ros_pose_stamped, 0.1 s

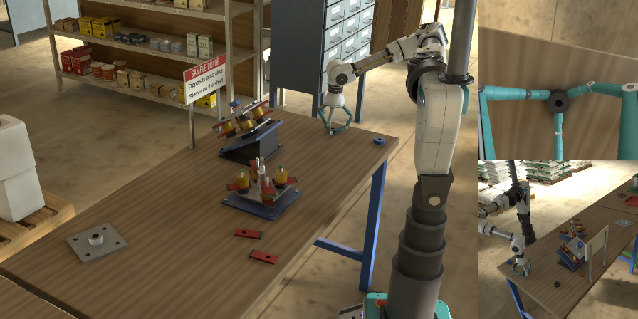R 308 -620 -20, 0 0 -100, -74 67 0, 33, tips 0 -22 166, 20 12 167, -20 12 167. Base. Camera 317 1476 988, 16 -86 -48, -98 -18 -1
pose: {position: {x: 0.3082, y: -0.6198, z: -0.0201}, orientation: {x: 0.406, y: -0.914, z: 0.000, w: 0.000}}
gripper: {position: 0.0326}
thumb: {thumb_x: 0.0000, thumb_y: -0.0218, thumb_z: 0.1656}
index: {index_x: 0.0203, index_y: 0.0117, index_z: 0.1667}
middle: {middle_x: -0.0198, middle_y: 0.0115, middle_z: 0.1667}
base: {forward: 0.0000, left: 0.0000, turn_left: 0.000}

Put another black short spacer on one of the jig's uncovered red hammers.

pose: {position: {x: 0.3096, y: -0.6159, z: -0.0122}, orientation: {x: 0.406, y: -0.914, z: 0.000, w: 0.000}}
gripper: {position: 0.0181}
thumb: {thumb_x: 0.0000, thumb_y: -0.0110, thumb_z: 0.1601}
index: {index_x: 0.0067, index_y: 0.0035, index_z: 0.1597}
middle: {middle_x: -0.0058, middle_y: 0.0035, middle_z: 0.1595}
